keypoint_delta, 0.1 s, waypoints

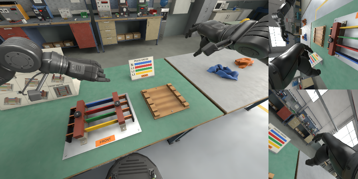R 267 160 428, 6 77 64, -29 -60 75, 79, tips 15 0 125, 24 94 125, 7 94 125, -10 40 66, -22 39 59. L -160 269 312, 10 77 63, -99 -1 17, 50, tips 15 -3 124, 15 -91 125, 6 -44 74, -10 -40 66, -21 -39 60. Base. Camera 482, 0 74 68, 100 0 0

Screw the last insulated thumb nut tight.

done
